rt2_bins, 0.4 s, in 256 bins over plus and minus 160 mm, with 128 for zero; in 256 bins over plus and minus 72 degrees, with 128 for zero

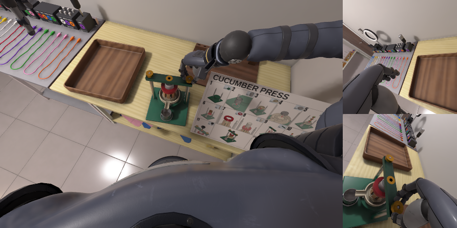R 436 -154 212, -1 0 -100, 83 56 0, 21, tips 15 28 124, 24 64 125, 6 64 125, -10 43 56, -22 42 51. L 552 269 430, 0 0 -100, -97 -26 0, 96, tips 15 12 123, 21 -106 124, 4 -106 125, -13 -107 122, -28 -104 102. Base. Head -12 66. Camera 109 -13 658, 40 -8 -91, -21 -98 0

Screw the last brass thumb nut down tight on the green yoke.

0 129 127 128 128 128 50 240 128 128 128 128 128 128 128 128 128 128 128 128 128 128 128 128 128 128 128 128 128 0 128 128 128 128 128 128 128 128 128 128 128 128 128 128 128 128 128 128 128 128
